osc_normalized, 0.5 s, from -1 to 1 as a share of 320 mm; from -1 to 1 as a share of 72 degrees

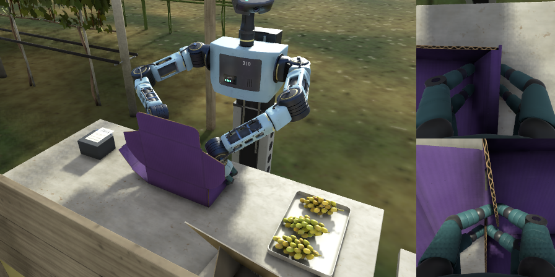R 488 -175 55, 7 1 -100, 1 100 1, 0, tips 19 7 123, 19 20 129, -19 6 125, -19 -7 125. L 436 92 40, -46 -10 -88, -3 99 -10, 31, tips 18 24 131, 19 -23 131, -19 -25 132, -19 25 131. Base. Camera 1341 543 856, -73 -42 -53, -49 87 -1

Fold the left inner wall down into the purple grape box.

[0.000, 0.000, 0.000, 0.000, 0.000, 0.000, 1.00, 0.000, 0.000, 0.000, 0.000, 0.000, 0.000, 0.000, 0.000, 0.000, 0.000, 0.000, 0.000, 0.000, 0.000, 0.000, 0.000, 0.000, 0.000, 0.54, 0.000, 0.000, 0.000, 0.000, 0.018, 0.000, 0.000, 0.014, 0.001, 0.000, -0.004, 0.000, 0.000, 0.000, 0.000]
